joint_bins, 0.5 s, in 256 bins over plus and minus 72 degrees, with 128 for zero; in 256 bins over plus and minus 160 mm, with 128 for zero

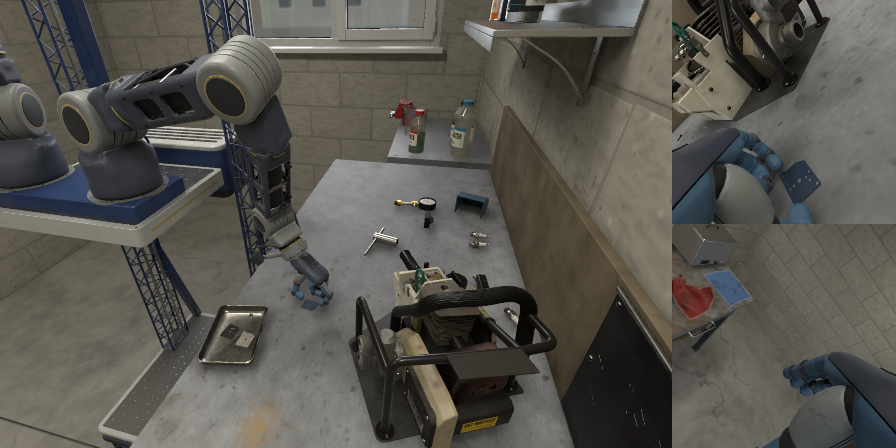R joints -28 -6 15 105 -28 55 54, 538 106 555, 0 0 -100, 100 0 0, 81, tips 13 -10 103, 18 89 104, 3 90 105, -11 90 102. L joints 78 71 -21 125 -30 -59 33, 212 548 1, 17 -3 -98, -14 -99 0, 24, tips 13 -14 91, 13 -65 91, 5 -37 62, -8 -34 56. Torso joints 758. Camera 772 761 566, -83 -22 -51, -25 97 -2

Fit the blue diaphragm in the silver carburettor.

128 128 128 128 128 128 128 255 128 128 128 128 128 128 128 128 128 128 128 128 128 131 129 126 129 127 127 41 129 120 129 129 137 128 128 128 128 128 128 128 128
